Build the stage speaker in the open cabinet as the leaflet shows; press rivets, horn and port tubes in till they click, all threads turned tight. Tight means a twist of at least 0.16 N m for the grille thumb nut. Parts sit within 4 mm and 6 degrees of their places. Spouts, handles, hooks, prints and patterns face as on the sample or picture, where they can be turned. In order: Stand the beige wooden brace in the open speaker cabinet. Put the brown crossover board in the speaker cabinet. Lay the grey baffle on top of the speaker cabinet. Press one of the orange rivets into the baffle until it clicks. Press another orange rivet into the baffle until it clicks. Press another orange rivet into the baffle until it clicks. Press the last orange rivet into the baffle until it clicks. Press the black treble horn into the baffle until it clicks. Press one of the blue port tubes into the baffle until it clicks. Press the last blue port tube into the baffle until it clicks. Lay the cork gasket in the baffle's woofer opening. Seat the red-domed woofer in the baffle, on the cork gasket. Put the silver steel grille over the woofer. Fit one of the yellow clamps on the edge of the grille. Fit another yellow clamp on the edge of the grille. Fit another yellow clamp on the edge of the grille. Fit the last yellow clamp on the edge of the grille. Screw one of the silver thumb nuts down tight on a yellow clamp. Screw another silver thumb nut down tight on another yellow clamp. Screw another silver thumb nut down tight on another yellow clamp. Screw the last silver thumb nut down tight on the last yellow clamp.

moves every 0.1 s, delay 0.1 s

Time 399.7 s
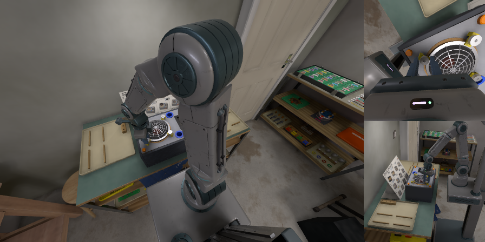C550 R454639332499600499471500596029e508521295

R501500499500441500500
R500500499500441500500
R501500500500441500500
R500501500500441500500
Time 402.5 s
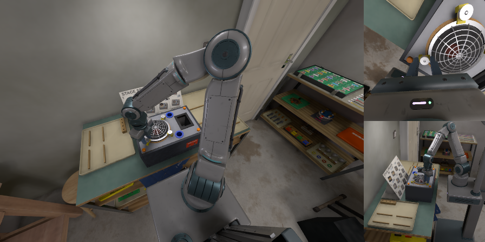C550 R454639332499600500530501595029e529534328

R500500500500498500500
hold
hold
hold
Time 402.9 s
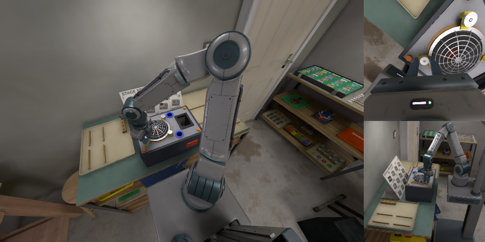C550 R454639332499600500528501596029e529534329

hold
R500501499
R500502499
hold
hold
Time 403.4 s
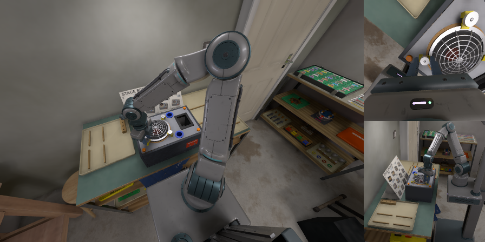C550 R454640332499600500528501596029e529534329

hold
R500500501500523500494e500499499
R500500501500546500500
R500500500499558500494e483481468
R500500499500559500500
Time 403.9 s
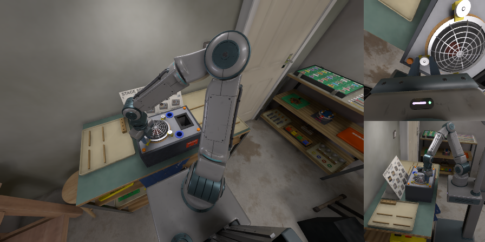C550 R454640332499600499563501577023e525530323

R500500499500559500494
R500500499500559500500
R500500499500559500500
R500499499500558499500
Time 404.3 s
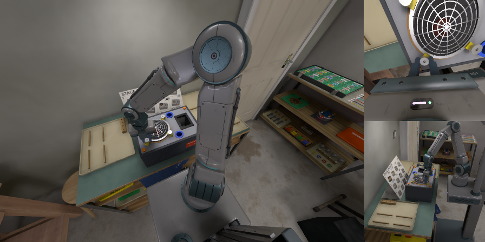C550 R454640332499600500600501505023e518525310

R499499499500558499500
R499499499500559499500
R499499499500559499500
R499499500500558499500
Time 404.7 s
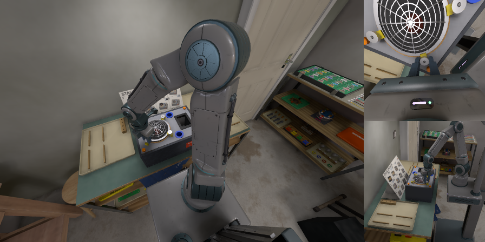C550 R454640332499600500571501430023e513523303

R499499500500558499500
R499499500500559500500
R499499500499559500500
R498499500499559500500
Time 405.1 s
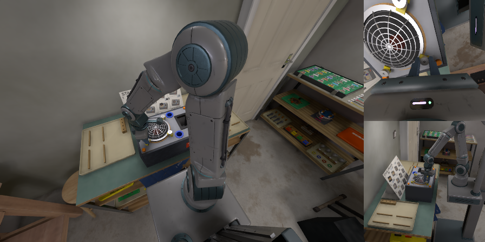C550 R454640332500600500496500400023e511522300

R498499500499558500500
R498499501499558500500
R499499501499559500500
R499499501500559500500
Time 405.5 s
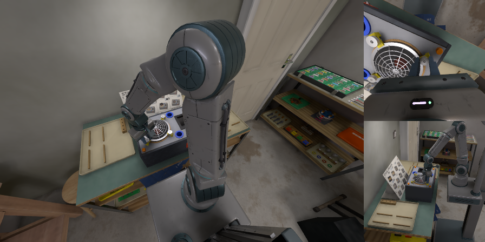C550 R454640332500600500424500435023e509522298

R499499501500559500500
R499499501500558500500
R499499501500559500500
R500499501500559500500
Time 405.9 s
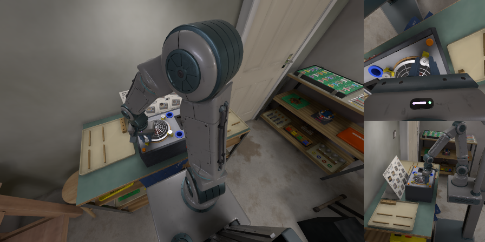C550 R454640332500600499401500512023e508522297

R500499501500559500500
R500499501500558500500
R500499501500558500500
R501499501500559500500
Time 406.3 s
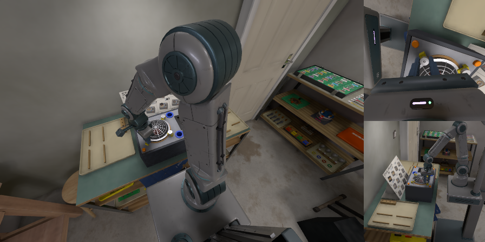C550 R454640332499600499441501581023e507522296

R501499501500559500500
R501499501500555500500
R501499500500536500500
R501499500500515500500
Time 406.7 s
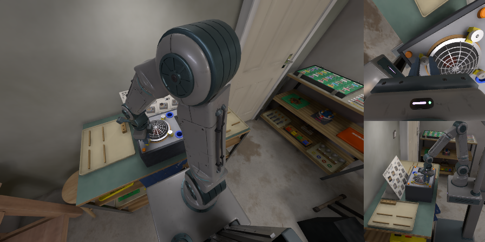C550 R454640332499600499516501599023e507522295

hold
hold
R501499500500477500510
R501499500500454500507
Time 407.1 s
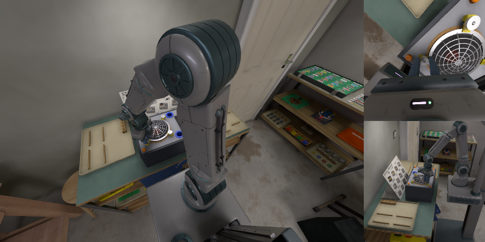C550 R454640332499600499520501598026e507522295

R501499500500442500500e504500506
R500500500500442500500
R500500500500442500500
R500500499500441500500
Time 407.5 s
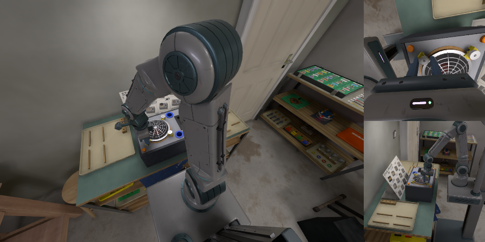C550 R454640332499600499444500583030e508522296

R500500499500441500500
R500500500499442500500
R500500501499442500500
R500500501500442500500
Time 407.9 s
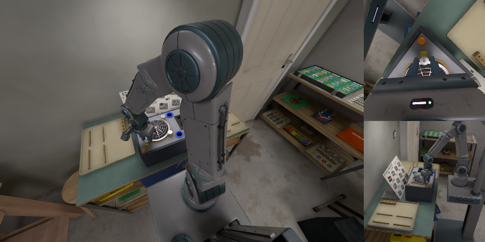C550 R454640332500600499401500515030e508522298

R500500500500442500500
R501500500500442500500
R500500500500441500500
R500500500500441501500
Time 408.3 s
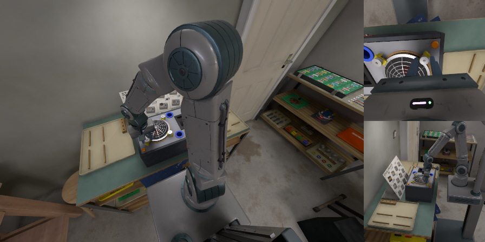C550 R454640332500600499421500438030e509522299

R500500500500442500500
R501500500500442500500e506501507
R500500500500442500500
R500500500500442500500
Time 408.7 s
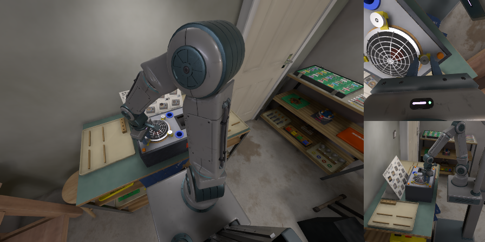C550 R454640332500600500492500400030e512522301

R500500500500442500500
R500500500500442500500
R500500500500442500500
R500500500500442500500e510504513
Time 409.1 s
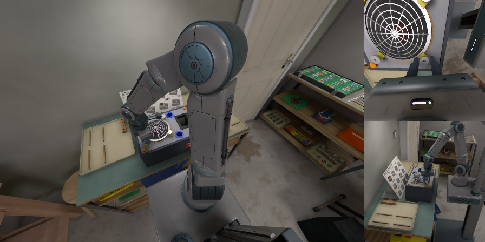C550 R454640332500600500567500426030e514523304

R500500500500442500500
R500500501499442500500
R500500500499442500500
R500500500500442501500
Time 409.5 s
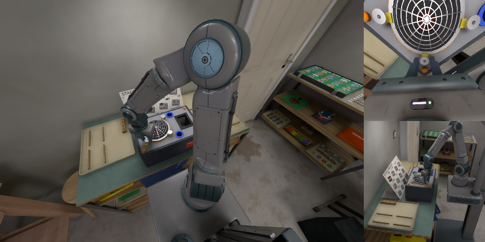C550 R454640332500600500600500499030e519525312

R500500500500442501500
R500500500500442500500
R499501500500442500500
R500501500500445500500
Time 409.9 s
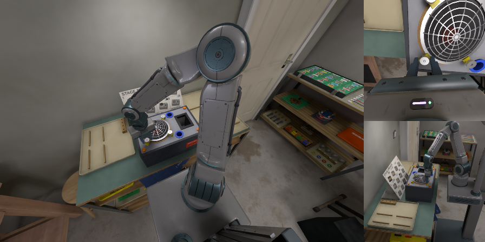C550 R454640332499600500569501572030e526530323

R500500499500464500500
R500500500
hold
hold
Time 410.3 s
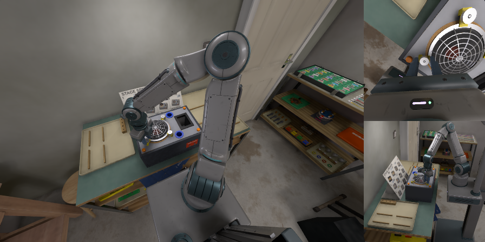C550 R454640332499600500533501594030e529534329

R501500500500522500494
R501500500500543500500
R500499499500554500500
R500499500500555500500
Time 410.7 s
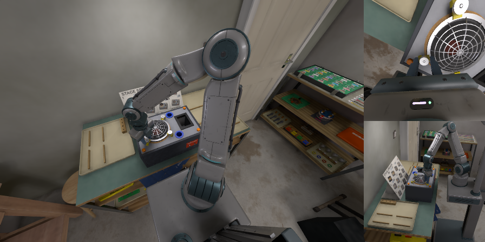C550 R454640332499600500566501575030e525529321

R500500501500555500500
R500500500500555500494
R500499500500555500500
R500499500500555500500
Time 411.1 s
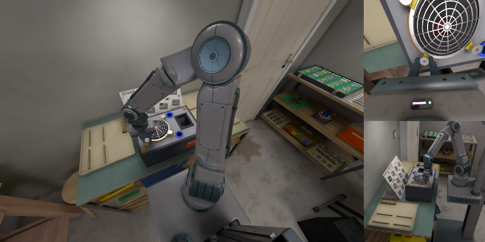C550 R454640332499600500600501507023e518525310

R500499500500555500500
R500499500500555500494
R499499500500555499500
R499499500500555499500
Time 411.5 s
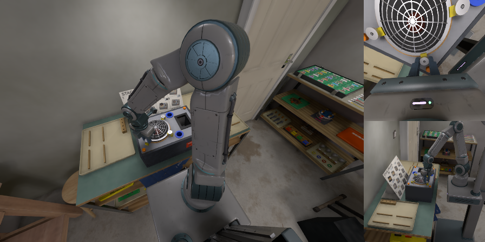C550 R454640332499600500576501435023e514523304

R499499500500555499500
R499499500500555499500
R499499500500555499500
R499499500500555500500
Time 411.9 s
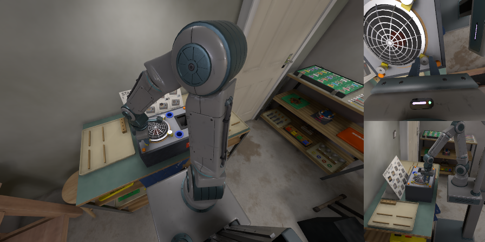C550 R454640332500600500508500400023e511522300

R499499500500555500500
R499499500500555500500
R499499501500555500500
R499499501500553500500
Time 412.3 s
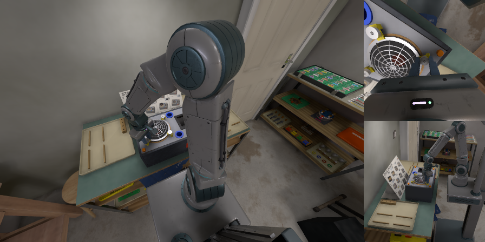C550 R454641332500600500436500423023e509522298

R499499501500546500500
R499499501500537500500
R500499501500533500500
R500499501500532500500
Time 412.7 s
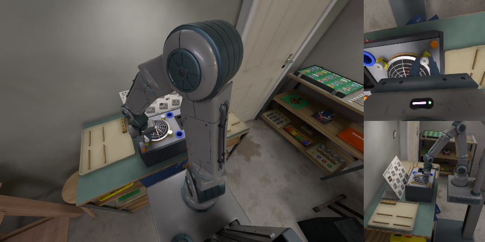C550 R454641332500600499403500474023e508522297

R500499501500532500500
R500499501500532500500
R500499501500532500500
R500499501500532500500
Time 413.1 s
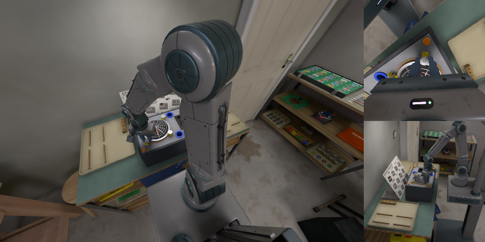C550 R454641332500600499402500518023e508522297

R500499501500532500500
R500499501500533499500
R500499501500533499500
R500499501500534500500
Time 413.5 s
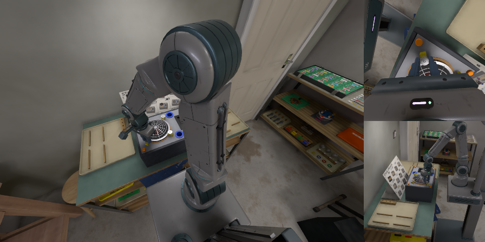C550 R454641332499600499418500558023e507522296

R500499501500534500500
R500499501500532500500
R500499501500522499500
hold
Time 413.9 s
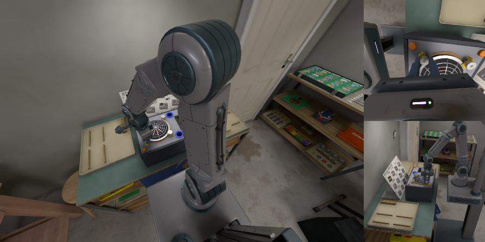C550 R454641332499600499449501586023e507522296

hold
hold
R500499500500502500510
R500499500500502500507
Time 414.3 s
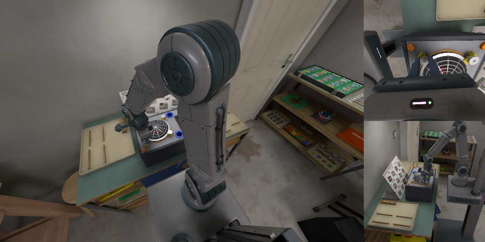C550 R454641332499600499452501588024e507522296

hold
R501500500
R501499500
R501496500
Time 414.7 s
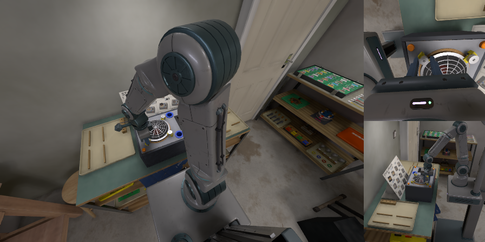C550 R454640332499600499454501589030e507522295

R500489500
R500480500
R500470500500500500540
R500460500500499500540
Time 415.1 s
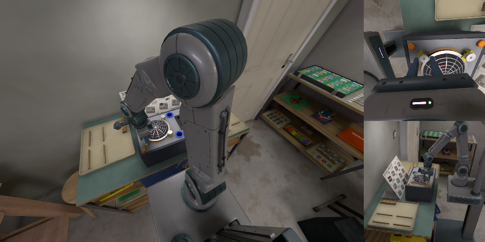C550 R454635332499600499454501589030e510520290

R500456500500500500540
R500457500500500500511
R500466500
R500477500
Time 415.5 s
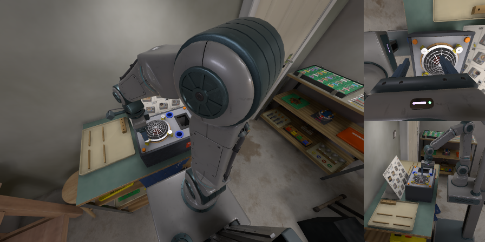C550 R454617332499600499454500589080e515519281

R500488501
R500495501
hold
hold
